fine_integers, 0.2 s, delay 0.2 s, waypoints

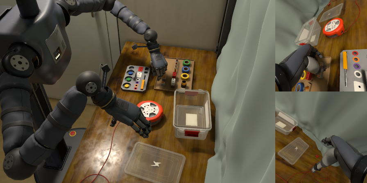R 490 -312 383, 0 0 -100, 100 0 0, 96, tips 15 -12 123, 21 106 124, 4 106 125, -13 107 122, -28 104 102. L 499 272 75, 2 -4 -100, -55 83 -4, 18, tips 15 -24 125, 15 -70 126, 6 -44 74, -10 -40 66, -21 -39 60. Base. Camera 646 -854 1123, -16 68 -72, 98 19 -4
48953,-31214,38278,-22213,-22206,6,9600,1493,-1204,12306,2112,10564,12424,394,10632,12533,-1255,10667,12163,-2814,10436,10223,49857,27244,7480,-9084,30001,-655,1830,1508,-2359,12456,1497,-7027,12583,612,-4351,7448,-972,-4000,6608,-2142,-3902,5951,0,0,0

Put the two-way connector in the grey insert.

49009,-31171,38274,-22212,-22208,1,9600,1492,-1200,12307,2112,10562,12425,393,10631,12533,-1256,10666,12164,-2815,10434,10224,50895,27537,7529,-13448,28174,-566,1846,1519,-2337,12458,1560,-7038,12583,604,-4349,7456,-976,-3974,6601,-2124,-3900,5953,-4,0,-3
